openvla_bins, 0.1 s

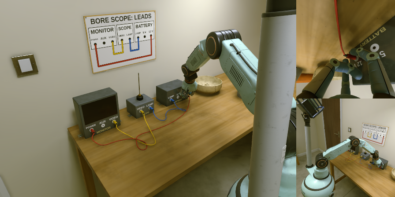R 263 -16 1298, 13 59 79, -64 -56 53, 31, tips 0 28 100, 19 11 146, -17 10 146. Base. Camera 629, -3 -89 -45

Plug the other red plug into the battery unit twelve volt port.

128 129 128 128 128 128 57 128 128 128 128 128 128 128 128 128 128 128 128
